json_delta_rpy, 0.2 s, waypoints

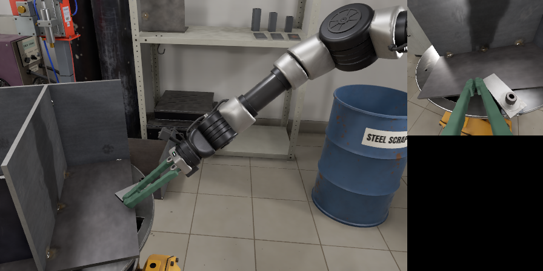R 795 -126 640, 75 37 -56, 44 -90 -1, 0. Camera 575 433 1129, 8 -87 -48, -100 -10 1

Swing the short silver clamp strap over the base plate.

{"arm": {"position": {"x": 11.7, "y": -11.9, "z": -2.4}, "rotation": {"roll": -0.7, "pitch": 1.3, "yaw": -0.4}}}
